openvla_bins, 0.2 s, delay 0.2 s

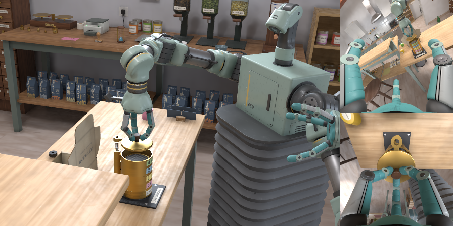R -103 69 1279, -4 91 41, 68 -27 68, 17, tips 0 -16 146, 14 8 147, -15 9 146. L 322 37 1077, -98 -4 18, 18 -35 92, 142, tips 0 82 147, 71 -41 147, -71 -41 147. Base. Camera 801, 4 -91 -40

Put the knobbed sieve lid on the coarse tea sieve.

128 130 130 129 128 127 4 128 128 128 128 128 128 128 128 128 128 128 128 128 128 128 255 128 128 128 128 128 128 128 128 128 128 128 128
